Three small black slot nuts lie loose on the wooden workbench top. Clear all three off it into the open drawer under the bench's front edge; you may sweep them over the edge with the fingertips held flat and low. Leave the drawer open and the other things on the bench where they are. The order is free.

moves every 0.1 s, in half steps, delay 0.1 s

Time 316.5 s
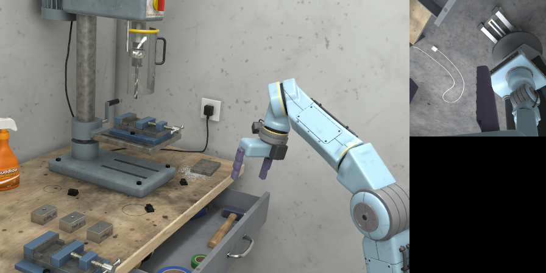C517 R545604511484599505587511548072e594590449

hold
R500498500
R500490500e500490500
R500482500e500480500
R500472500e501470498
R500464500e500462500
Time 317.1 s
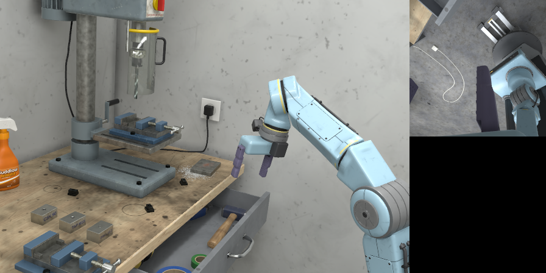C517 R545601511484599505587511548072e594586449

R500456500e499458502
R500450500e496460503
R500450500e495460504
R500456500e499460502
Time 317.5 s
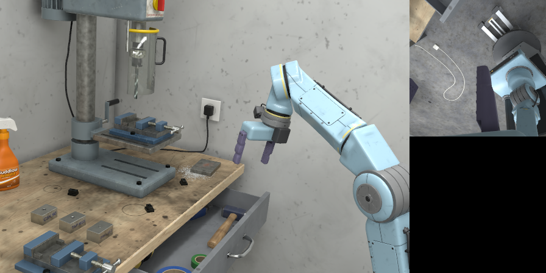C517 R545593511484599505587511548072e594580449

R500460500e500460500
R500458500e499460502
R500460500e500460500
R500462500e500460500
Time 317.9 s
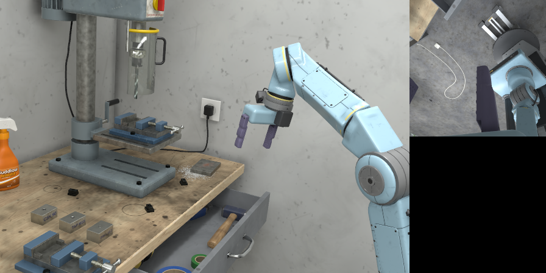C517 R545582511484599505587511548072e593569449

R500462500e500460500
R499458502e499460502
R500460500e500458500
R500462500e501458498
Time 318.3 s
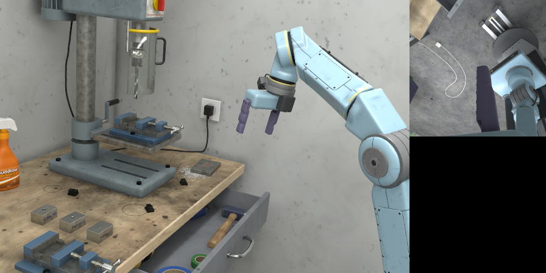C517 R545573511484599505587511548072e593560449

R500460500e500460500
R500460500e500460500
R500458500e500460500
R500460500e500460500
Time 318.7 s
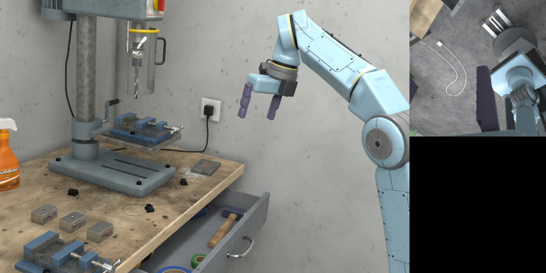C517 R545565511484599505587511548072e593551449

R500460500e500458500
R500462500e500458500
R500460500e501458498
R500458500e500458500
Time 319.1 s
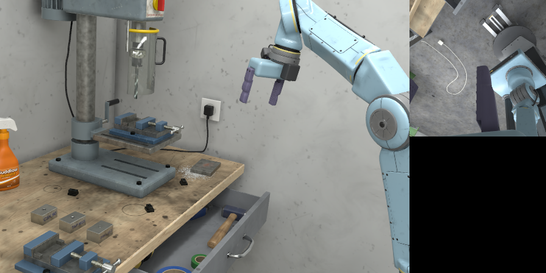C517 R545556511484599505587511548072e594542449

R500456500e499460502
R500460500e500460500
R500462500e500460500
R500460500e500460500
